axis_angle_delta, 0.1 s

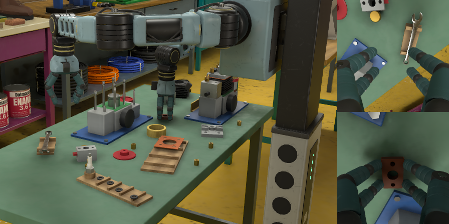R 395 -119 19, 0 0 -100, -38 92 0, 29, tips 19 -23 130, 19 22 130, -19 22 130, -19 -23 130. L 534 284 165, 0 0 -100, 76 65 1, 46, tips 19 31 131, 19 -32 131, -19 -31 131, -19 32 131. Base. Camera -411 1529 648, 41 -85 -32, -90 -44 3

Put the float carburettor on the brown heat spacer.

right position: 0.3 0.1 3.2; rotation: -0.06 0.12 -0.99 0.3; gripper: 1.4; thumb: 0.0 0.9 -0.2; index: 0.0 -1.4 -0.4; middle: 0.0 -1.5 -0.4; ring: 0.0 1.5 -0.5
left position: -2.6 1.0 -1.8; rotation: 0.00 0.01 -1.00 22.0; gripper: 4.1; thumb: 0.0 -0.1 -0.1; index: 0.0 0.2 -0.1; middle: 0.0 0.2 -0.1; ring: 0.0 -0.3 -0.1
base: 0.0 0.0 0.0
